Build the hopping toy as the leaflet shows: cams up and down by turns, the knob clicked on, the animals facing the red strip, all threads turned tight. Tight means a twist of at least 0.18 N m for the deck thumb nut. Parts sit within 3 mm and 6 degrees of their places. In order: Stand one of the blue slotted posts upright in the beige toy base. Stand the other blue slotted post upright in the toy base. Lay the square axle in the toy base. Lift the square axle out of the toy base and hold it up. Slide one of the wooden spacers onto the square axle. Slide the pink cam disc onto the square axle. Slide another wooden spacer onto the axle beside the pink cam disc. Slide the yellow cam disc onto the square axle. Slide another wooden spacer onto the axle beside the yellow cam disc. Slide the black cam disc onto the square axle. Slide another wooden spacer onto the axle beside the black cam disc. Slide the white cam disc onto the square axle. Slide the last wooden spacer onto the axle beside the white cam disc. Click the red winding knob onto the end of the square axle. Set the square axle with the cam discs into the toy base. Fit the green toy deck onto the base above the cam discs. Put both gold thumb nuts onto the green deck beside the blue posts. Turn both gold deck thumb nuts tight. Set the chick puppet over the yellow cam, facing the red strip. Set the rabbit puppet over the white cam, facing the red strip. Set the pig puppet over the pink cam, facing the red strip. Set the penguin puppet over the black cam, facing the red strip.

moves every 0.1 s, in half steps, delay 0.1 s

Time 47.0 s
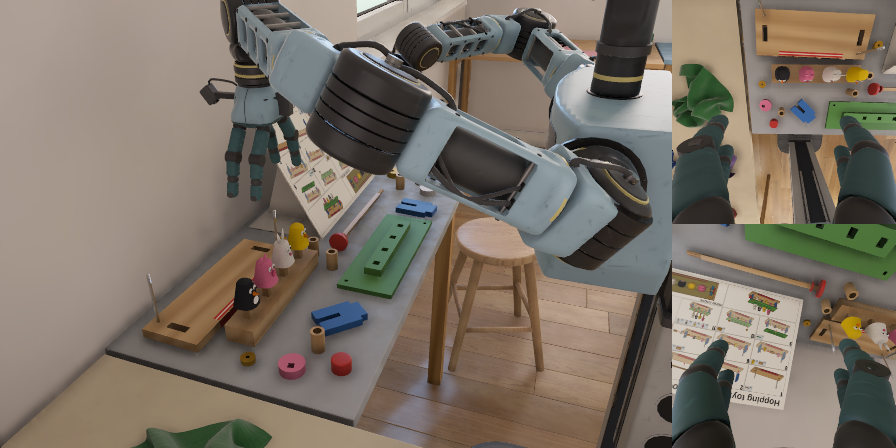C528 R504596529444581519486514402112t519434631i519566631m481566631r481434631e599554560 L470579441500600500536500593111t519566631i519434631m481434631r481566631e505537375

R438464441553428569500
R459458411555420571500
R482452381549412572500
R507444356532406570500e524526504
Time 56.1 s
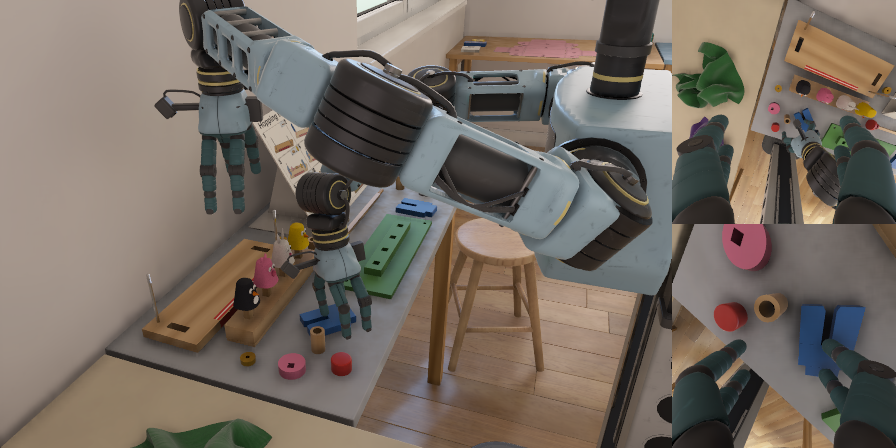C528 R497646443513598484459520589078t519453631i519548631m481548631r481453631e540570505 L460579431500600500504500600111t519566631i519434631m481434631r481566631e505538371

R478470545523500519500i500499500m500499500
R475478550526500520500
R481488538520500515500
hold
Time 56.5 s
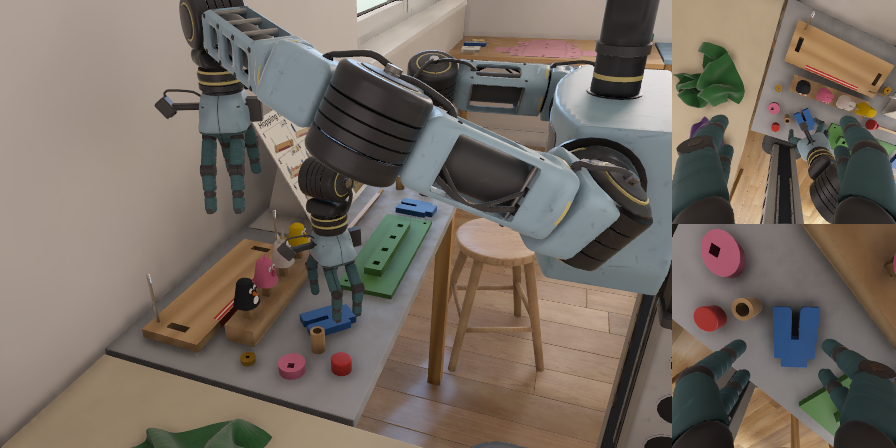C528 R493642450502600497458504591078t519453631i519547631m481547631r481453631e540564506 L460578430500600500504500600111t519566631i519434631m481434631r481566631e505538371

hold
hold
hold
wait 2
R502512500
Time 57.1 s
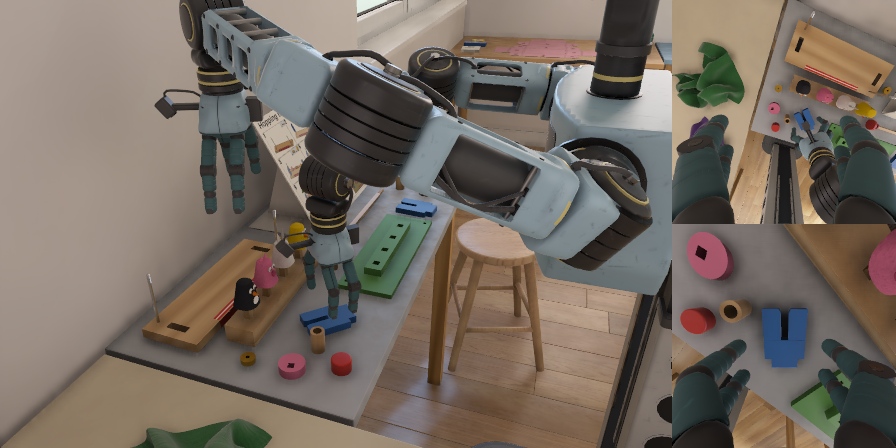C528 R492641452500600500458500591078t519453631i519547631m481547631r481453631e541563506 L460578431500600500504500600111t519566631i519434631m481434631r481566631e505538371

R500526500
R500540500
R500548500500502500500
R498546500
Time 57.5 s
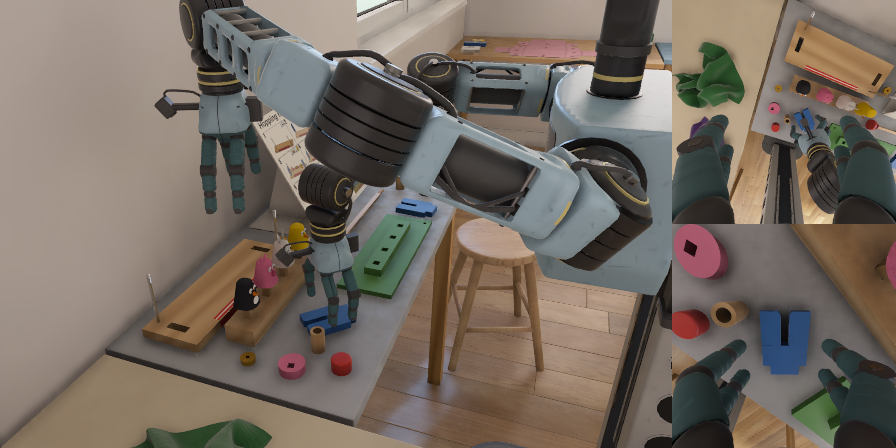C528 R492646452501600500458500591078t519453631i519547631m481547631r481453631e540565505 L460578430500600500504500600111t519566631i519434631m481434631r481566631e505538371

R498540500
R500526502
hold
R502502501
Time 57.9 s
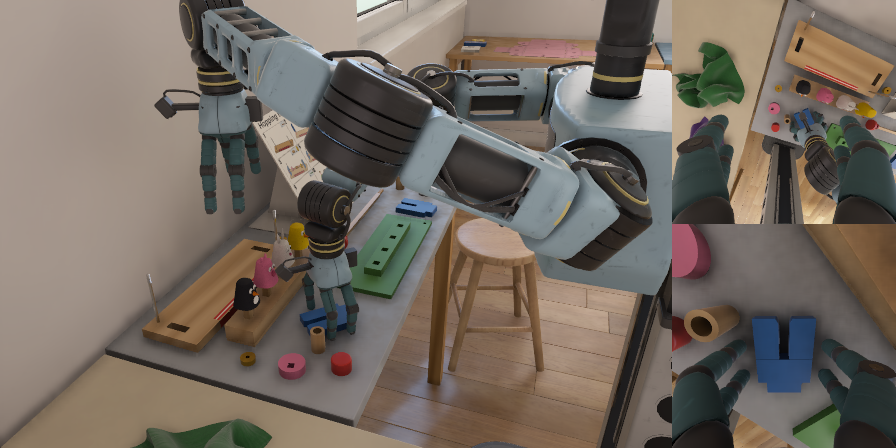C528 R491653451501600500458500591078t519453631i519547631m481547631r481453631e540569503 L460578430500600500504500600111t519566631i519434631m481434631r481566631e505538371

Rt500505500i500493500m500494500r500507500
Rt500511500i500487500m500488500r500513500
Rt500511500i500488500m500488500r500513500
Rt500511500i500489500m500488500r500511500
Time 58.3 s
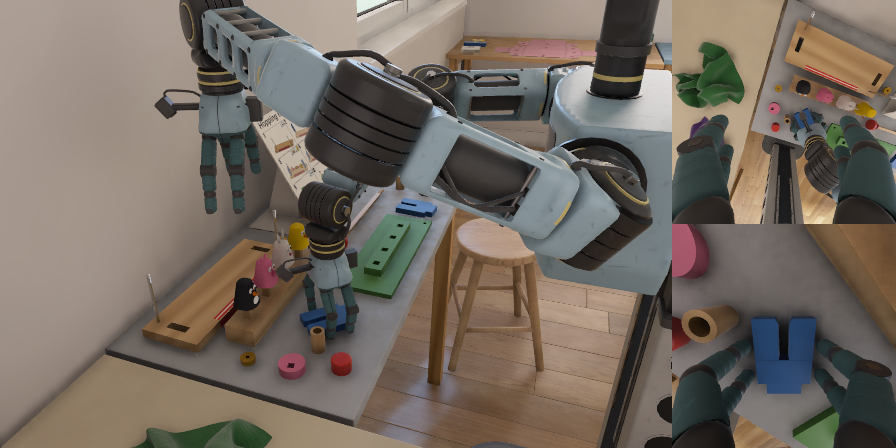C528 R491653452500600500459500591062t519461631i519539631m481540631r481461631e540570503 L460578430500600500504500600111t519566631i519434631m481434631r481566631e505538371

Rt500509498i500486498m500486498r500514498
Rt500523494i500463489m500464489r500536489
Rt500536486i500446472m500447473r500553473
Rt500538485i500444468m500444469r500555469
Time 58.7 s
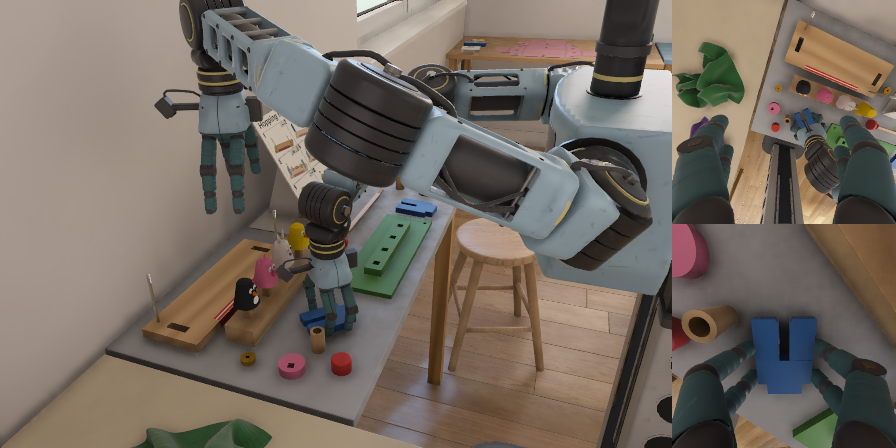C528 R491653452500600500459500591054t519466630i519535631m481535631r481466631e540570503 L460578430500600500504500600111t519566631i519434631m481434631r481566631e505538371

R502494501i500444468
R502478501
R502458501t500536486
R502444500
